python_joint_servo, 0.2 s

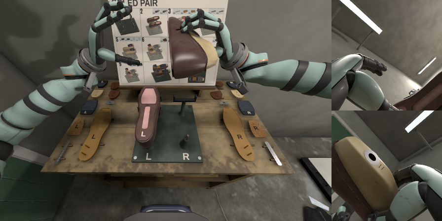R joints 103 75 -82 106 41 58 34, 513 -46 322, 0 99 -16, 0 16 99, 47, tips 13 8 105, 19 67 105, 4 70 105. L joints 67 61 -33 105 13 46 60, 513 76 330, 0 -100 0, 0 0 -100, 81, tips 13 10 103, 18 -89 104, 4 -90 105. Torso joints 121. Base. Head 0 33. Camera 239 0 417, 64 0 -77, 0 -100 0
right.servo_j([1.803, 1.302, -1.429, 1.858, 0.711, 1.016, 0.598])
right.gripper.move(0.047)
right.move_thumb(0.013, 0.008, 0.105)
right.move_index(0.019, 0.067, 0.105)
right.move_middle(0.004, 0.070, 0.105)
left.servo_j([1.163, 1.062, -0.574, 1.837, 0.236, 0.796, 1.056])
left.gripper.move(0.081)
left.move_thumb(0.013, 0.010, 0.103)
left.move_index(0.018, -0.089, 0.104)
left.move_middle(0.004, -0.090, 0.105)
torso.move(0.121)
base.move(0.000, 0.000, 0.000)
head.move(0.002, 0.569)

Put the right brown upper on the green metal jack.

right.servo_j([1.731, 1.233, -1.357, 1.866, 0.809, 1.039, 0.458])
right.gripper.move(0.033)
right.move_thumb(0.016, 0.048, 0.092)
right.move_index(0.017, 0.041, 0.098)
right.move_middle(0.004, 0.058, 0.102)
left.servo_j([1.162, 1.062, -0.574, 1.839, 0.236, 0.796, 1.055])
left.move_index(0.018, -0.089, 0.105)
head.move(-0.001, 0.566)
